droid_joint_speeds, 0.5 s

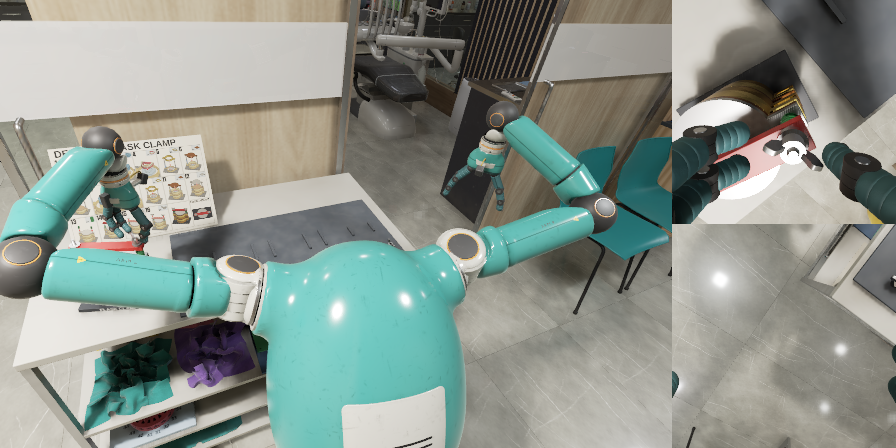R joints 131 118 -71 118 120 -114 -13, 324 -412 262, 0 0 -100, 67 74 0, 126, tips 0 -75 146, 12 74 147, -12 74 147. L joints 101 123 -61 110 -65 99 -109, 357 479 205, 0 0 -100, -58 -81 0, 44, tips 0 32 146, 12 -29 147, -12 -29 146. Torso joints 387. Base. Camera -423 205 810, 76 -23 -61, -23 -97 8

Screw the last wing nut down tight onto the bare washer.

[0.00, 0.00, 0.00, 0.00, 0.00, 0.00, 0.00, 0.00, 0.000, 0.000, 0.000, 0.000, 0.000, 0.000, 0.000, 0.000, 0.000, 0.01, -0.01, 0.03, 0.02, 0.01, 0.02, 0.02, 0.68, 0.000, -0.009, 0.000, 0.000, 0.004, 0.000, 0.000, 0.004, 0.000, 0.000, 0.000, 0.000, 0.000]
